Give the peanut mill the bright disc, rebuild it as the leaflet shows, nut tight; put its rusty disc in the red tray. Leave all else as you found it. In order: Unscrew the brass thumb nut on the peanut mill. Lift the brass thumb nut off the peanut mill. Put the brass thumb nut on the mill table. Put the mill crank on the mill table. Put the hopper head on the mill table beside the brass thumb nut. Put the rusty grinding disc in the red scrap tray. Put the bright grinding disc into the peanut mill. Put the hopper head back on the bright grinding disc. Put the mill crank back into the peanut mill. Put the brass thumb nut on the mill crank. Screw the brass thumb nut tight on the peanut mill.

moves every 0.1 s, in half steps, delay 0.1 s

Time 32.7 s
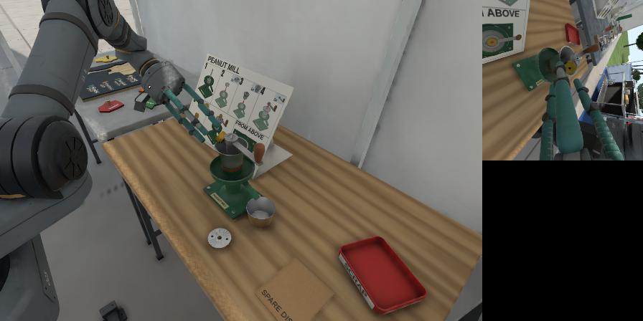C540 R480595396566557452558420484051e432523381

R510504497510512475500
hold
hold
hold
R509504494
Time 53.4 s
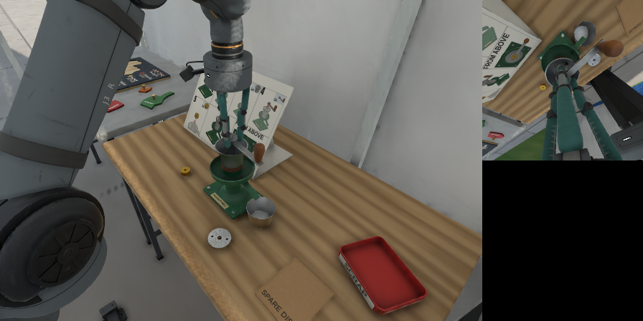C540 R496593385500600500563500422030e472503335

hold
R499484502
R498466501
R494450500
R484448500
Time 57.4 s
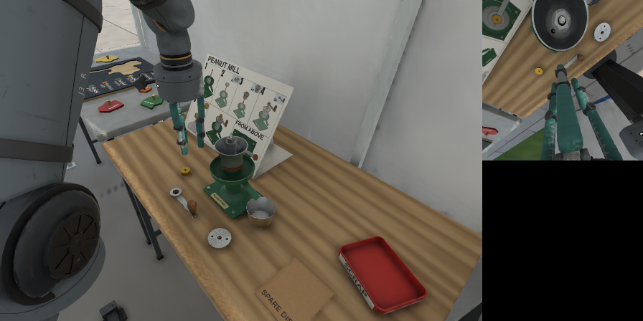C540 R472596386500600500562501421038e460499334

R577410500
R575422501
R570440500
R558478499
R544514501e523520508
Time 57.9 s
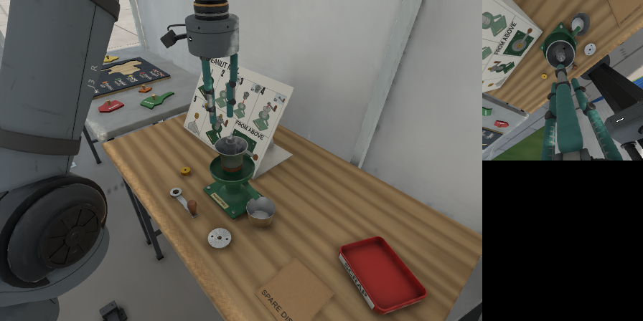C540 R491576386499600500562501421038e467496332

R527554501e520528505
R515580500
R506582500
R502568501502500499500
R500546500
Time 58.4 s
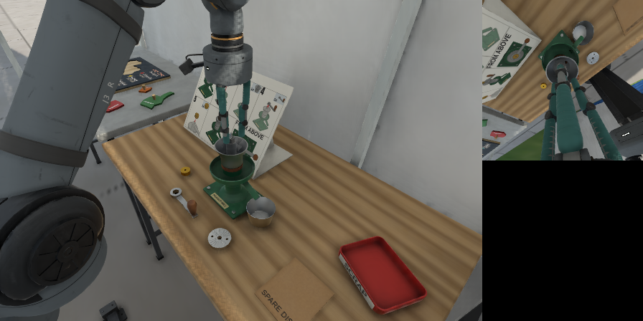C540 R496592386500600499562499421038e472503335

R499528498502500499478
R500514500
hold
R500500500
hold
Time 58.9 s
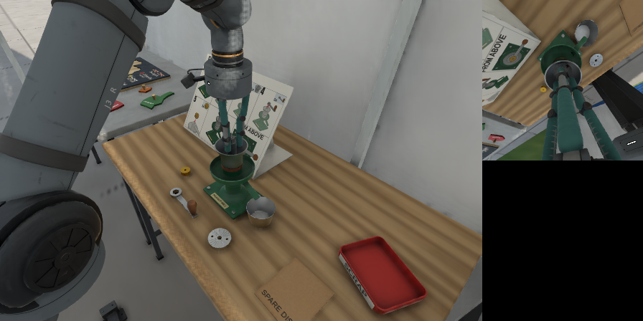C540 R496597386500600500562500421026e473505335

hold
hold
hold
hold
hold
R500478500
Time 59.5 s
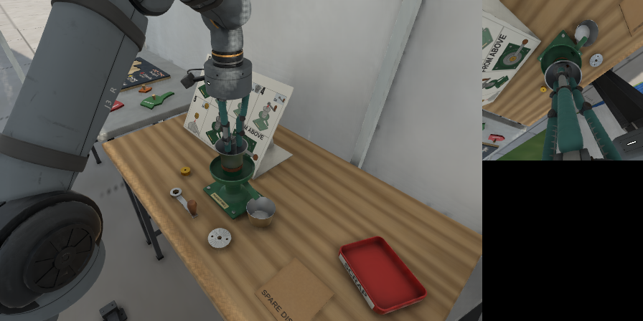C540 R496597386500600500562500421025e473505335

R500454500
R500430500
R498416501
R500412500
R498418501
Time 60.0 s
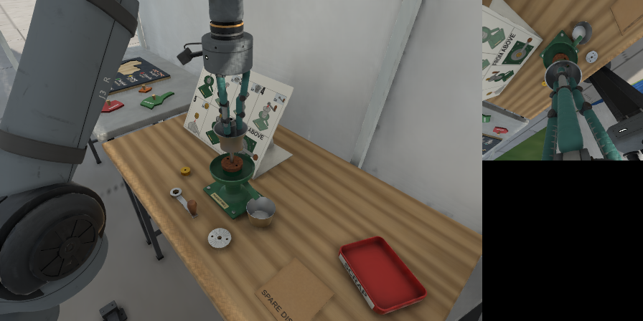C540 R496582386500600500562500421025e471500333

R492428510
R483442523
R471474545
R459508565
R454548574
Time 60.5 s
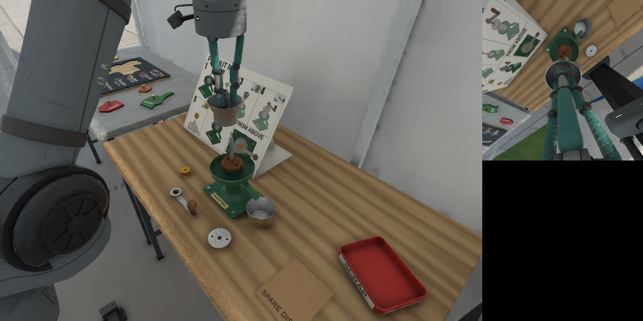C540 R492569392500600500562500421025e468498337

R453576572
R458594561e491552550
R466604550e495558543
R475612540e497556536
R480616532
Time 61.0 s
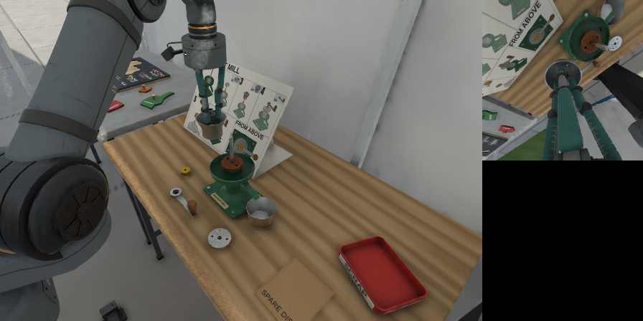C540 R482590408500600499562499421025e465510353

R485618523
R489616513
R495600505
R498580501
R500554500
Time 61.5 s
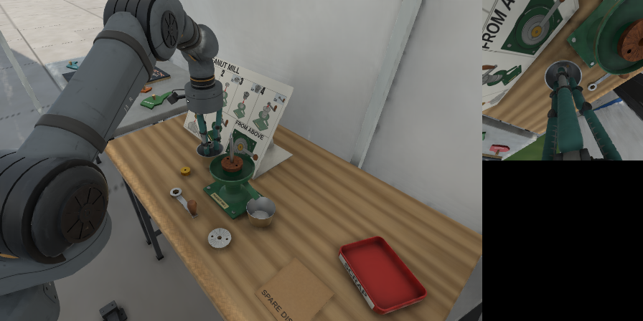C540 R478623414500600500562500421025e465526361

R500530500
R502510499
R499502498
R499502498
hold
hold
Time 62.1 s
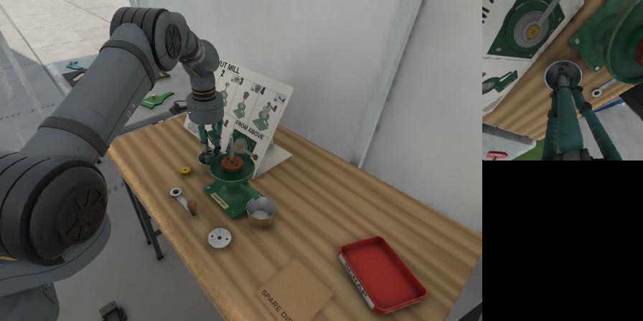C540 R478629415500600500562500421025e465531363

R499502498500500500511
R499500498
hold
R500494500
R500476500
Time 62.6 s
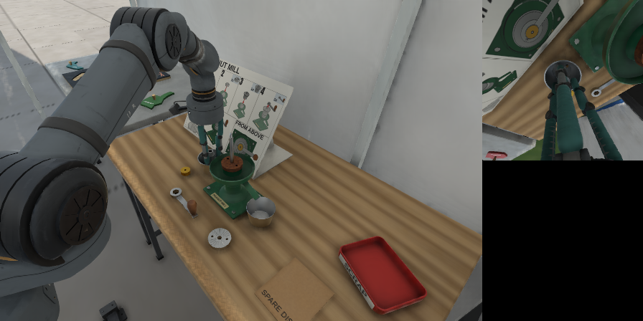C540 R478629414500600500562500421036e465530363

R502450499
R506416492
R510394483500500500537
R522384465
R534388448498500501500
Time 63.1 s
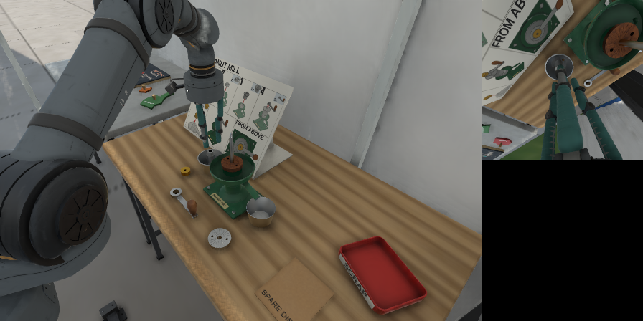C540 R479613413500600501562501421036e465520358

R544394432
R549404427e519450433
R548424425
R545450428
R537494443
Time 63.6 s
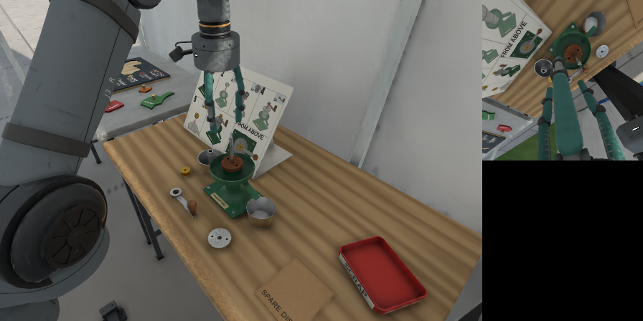C540 R490586396500600501562501421073e469504341

R525538462
R515580477
R510604489
R505604495
R501584498
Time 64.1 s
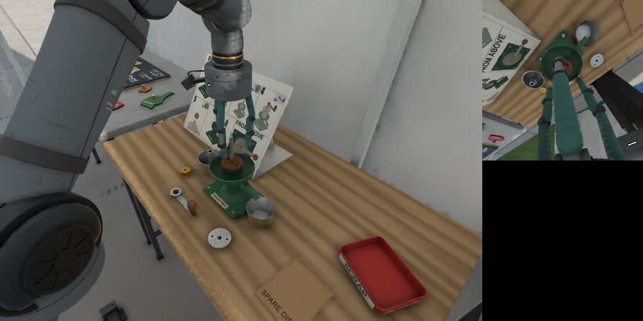C540 R496601386500600500562500421073e473506335

R498556501
R500534500502500499476
R500516500
hold
hold
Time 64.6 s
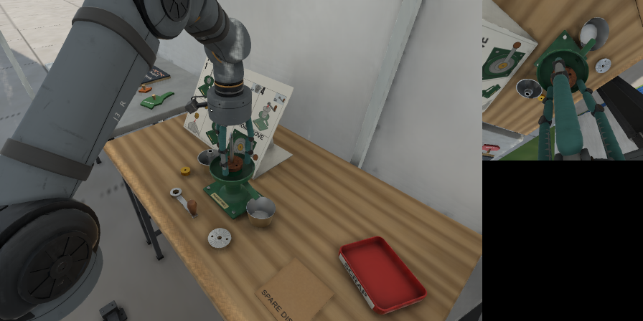C540 R496613385500600500562500421068e475512338

hold
hold
hold
hold
R500500500500500500490
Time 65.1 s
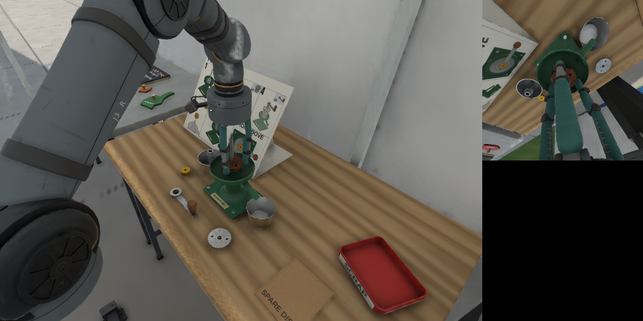C540 R496613385500600500562500421056e475511338

hold
hold
hold
hold
R500482500
R500464500
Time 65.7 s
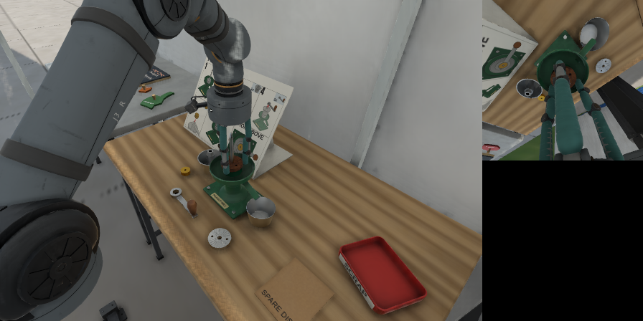C540 R496613385500600500562500421056e475511338

R501442502
R500428500
R500422500
R500420500
R500424500
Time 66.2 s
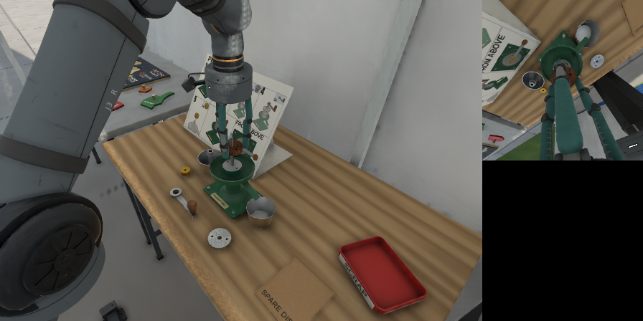C540 R496597385500600501562501421056e473505335

R505430497
R523448484e507490486
R543470466e521500476
R569496447
R586516434
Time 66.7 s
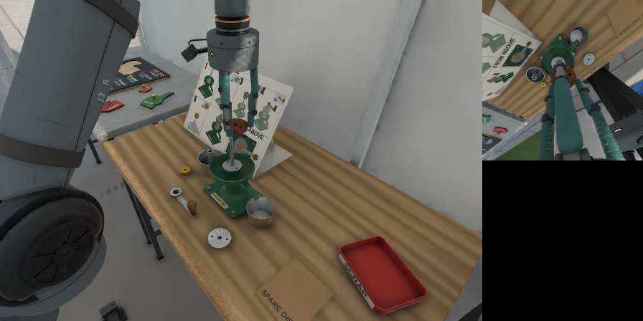C540 R499582383500600500562500422056e473500330

R593530428
R593538428
R591542428
R591546430499500498500
R589550431
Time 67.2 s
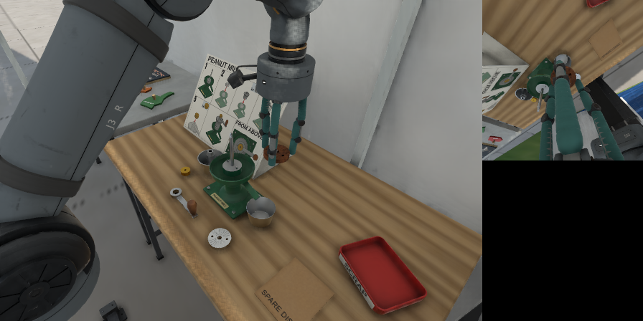C540 R524590363499600500562501422056e486504321

R589554431
R588554433
R586556434
R586560434
R584560436
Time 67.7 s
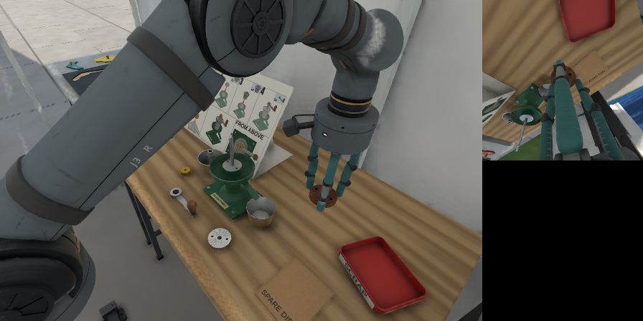C540 R548605344499600500562501422056e501514314

R583564437e555572473
R581566437e553582474
R574568443
R564566454
R542556472499500496500
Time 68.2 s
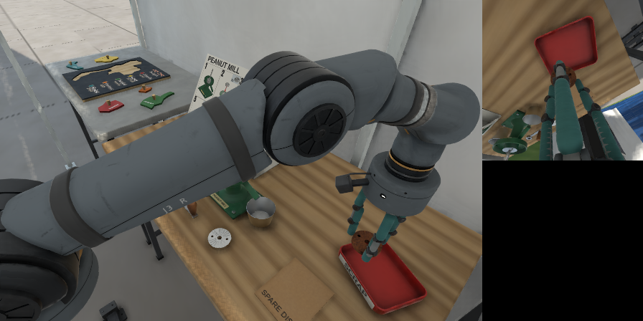C540 R569623327499600501562501421056e516535307

R520540489
R506520500
hold
hold
hold
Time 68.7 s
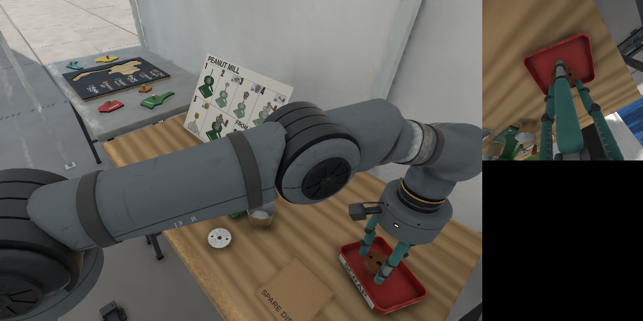C540 R575632323500600500562500421056e519546307

R499518496500490500500
R498538492500480500500
R498542494501484502500
R499530498500494500500
R499516502
